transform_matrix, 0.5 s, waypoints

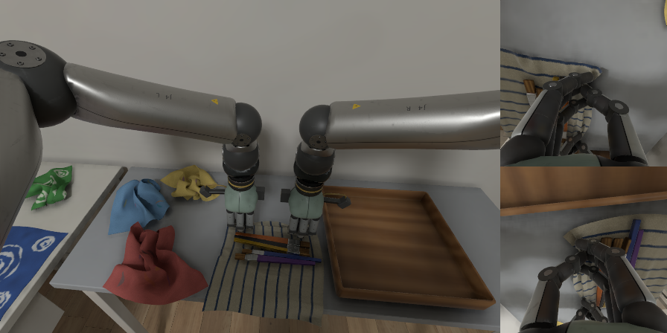R 517 -87 19, -3 0 -100, -100 1 3, 0, tips 0 -3 143, 23 -3 144, 0 8 148, -23 -4 144. L 523 62 19, -1 1 -100, 100 -1 -1, 0, tips 0 3 144, 23 5 143, 0 -8 148, -23 4 143. Base. Camera 138 7 550, 75 7 -65, 9 -100 0
right matrix: -0.012 -0.999 -0.033 0.517 -1.000 0.012 0.002 -0.087 -0.002 0.033 -0.999 0.019; gripper: 0.000; thumb: 0.000 -0.003 0.143; index: 0.023 -0.003 0.144; middle: 0.000 0.008 0.148; ring: -0.023 -0.004 0.144
left matrix: 0.010 1.000 -0.011 0.523 1.000 -0.010 0.007 0.062 0.007 -0.011 -1.000 0.019; gripper: 0.000; thumb: 0.000 0.003 0.144; index: 0.023 0.005 0.143; middle: 0.000 -0.008 0.148; ring: -0.023 0.004 0.143
base: 0.000 0.000 0.000

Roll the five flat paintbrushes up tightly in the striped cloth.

right matrix: -0.013 -0.999 -0.035 0.523 -1.000 0.013 0.000 -0.088 0.000 0.035 -0.999 0.020; thumb: 0.000 0.006 0.138; middle: 0.000 -0.004 0.144; ring: -0.023 -0.003 0.144
left matrix: 0.010 1.000 -0.013 0.523 1.000 -0.010 0.008 0.062 0.008 -0.013 -1.000 0.019; thumb: 0.000 -0.007 0.139; index: 0.023 0.005 0.144; middle: 0.000 0.003 0.143; ring: -0.023 0.005 0.143
